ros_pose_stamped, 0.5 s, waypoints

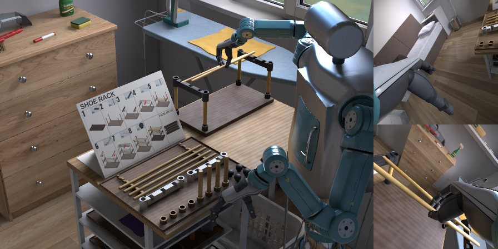R 239 -693 228, 1 0 -100, 55 -83 0, 7, tips 13 33 124, 23 55 125, 6 56 125. L 444 311 234, 0 0 -100, -100 0 0, 96, tips 15 12 123, 21 -106 124, 4 -106 125. Base. Camera 811 1601 1362, -15 -84 -52, -98 17 0
right_pose: {position: {x: 0.2387, y: -0.6934, z: 0.2276}, orientation: {x: 0.958, y: 0.287, z: 0.006, w: 0.000}}
right_gripper: {position: 0.0069}
right_thumb: {thumb_x: 0.0135, thumb_y: 0.0334, thumb_z: 0.1241}
right_index: {index_x: 0.0233, index_y: 0.0548, index_z: 0.1249}
right_middle: {middle_x: 0.0059, middle_y: 0.0558, middle_z: 0.1249}
left_pose: {position: {x: 0.4435, y: 0.3106, z: 0.2339}, orientation: {x: -0.707, y: 0.707, z: 0.000, w: 0.000}}
left_gripper: {position: 0.0960}
left_thumb: {thumb_x: 0.0152, thumb_y: 0.0120, thumb_z: 0.1231}
left_index: {index_x: 0.0212, index_y: -0.1057, index_z: 0.1242}
left_middle: {middle_x: 0.0041, middle_y: -0.1062, middle_z: 0.1253}
base: {forward: 0.0000, left: 0.0000, turn_left: 0.000}

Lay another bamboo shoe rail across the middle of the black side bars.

right_pose: {position: {x: 0.2393, y: -0.6940, z: 0.2118}, orientation: {x: 0.959, y: 0.283, z: 0.029, w: -0.008}}
right_gripper: {position: 0.0000}
right_thumb: {thumb_x: 0.0145, thumb_y: 0.0476, thumb_z: 0.1199}
right_index: {index_x: 0.0218, index_y: 0.0473, index_z: 0.1221}
right_middle: {middle_x: 0.0060, middle_y: 0.0492, middle_z: 0.1213}
left_pose: {position: {x: 0.4434, y: 0.3106, z: 0.2336}, orientation: {x: -0.707, y: 0.707, z: 0.000, w: 0.000}}
base: {forward: 0.0001, left: 0.0001, turn_left: 0.000}
